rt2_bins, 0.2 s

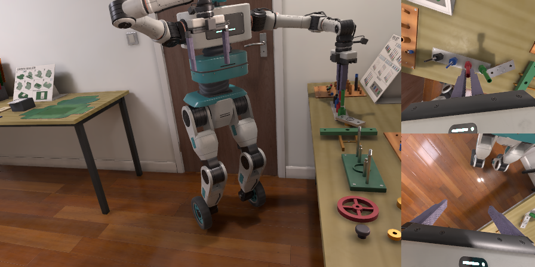R 388 -209 1076, 0 0 -100, 0 100 0, 128. L 459 393 862, -1 0 -100, 95 -30 -1, 13. Base. Camera 1389 -687 1264, -86 34 -39, 42 90 -13

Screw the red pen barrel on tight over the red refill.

0 128 128 128 128 128 128 0 128 129 128 127 126 45 255 128 128 128
